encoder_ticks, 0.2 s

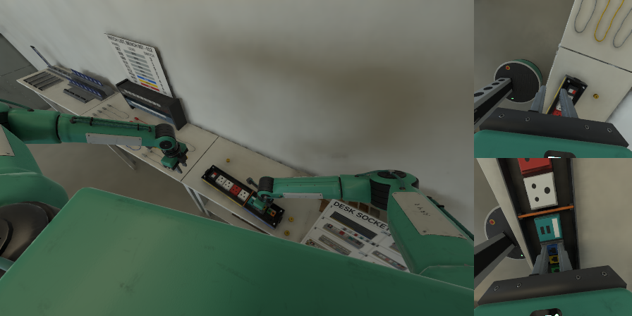R joints 60 19 -114 95 -124 64 22, 410 -36 54, -1 -1 -100, 93 -36 0, 20. L joints 88 69 -121 120 71 -62 -41, 428 356 235, 0 -1 -100, 99 -13 0, 29. Torso joints 877. Base. Head 14 55. Camera 122 19 857, 55 14 -82, 24 -97 0
2735,2260,755,3131,632,2774,2301,20,3047,2831,674,3417,2860,1339,1581,29,877,0,0,2048,2208,2675

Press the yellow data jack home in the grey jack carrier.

2728,2259,753,3121,630,2765,2296,0,3048,2830,675,3415,2863,1338,1579,29,876,0,0,2048,2208,2675
